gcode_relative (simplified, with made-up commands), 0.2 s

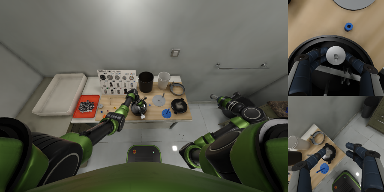R 424 -501 1242, 56 -26 -79, -63 -75 -20, 50, tips 0 -34 146, 12 33 147, -12 33 147. L 558 13 886, 18 -22 -96, -84 -54 -3, 39, tips 0 29 145, 12 -27 146, -12 -27 146. Base. Head 0 58. Camera 102 -1 1822, 53 0 -85, 0 -100 0

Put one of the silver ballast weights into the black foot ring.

T1 G91 G1 X0.0 Y0.0 Z0.0 A0.0 B0.0 C0.0 S50.2
T2 G91 G1 X1.2 Y-1.2 Z0.7 A0.0 B0.0 C0.0 S23.4
